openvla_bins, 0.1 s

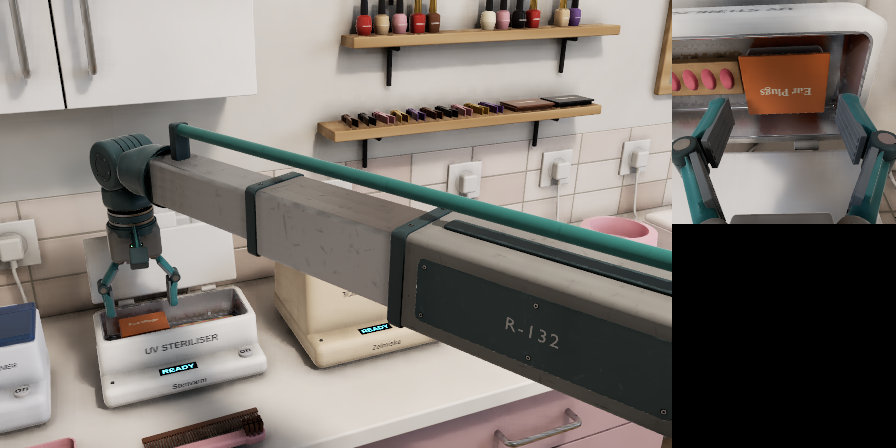R -296 123 995, -1 92 39, -92 15 -36, 78. Camera 586, 0 -93 -37

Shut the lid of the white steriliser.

131 115 126 142 126 133 101
